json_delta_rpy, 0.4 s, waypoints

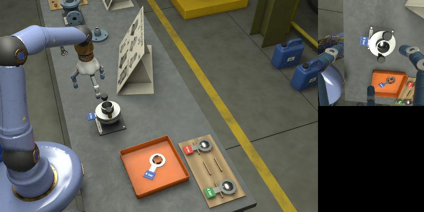R 347 316 259, 0 -1 -100, 94 -35 0, 120, tips 0 -68 147, 59 33 147, -59 34 147. Base. Camera 284 -742 1222, 22 65 -73, 95 -32 0

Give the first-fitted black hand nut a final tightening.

{"done": true}
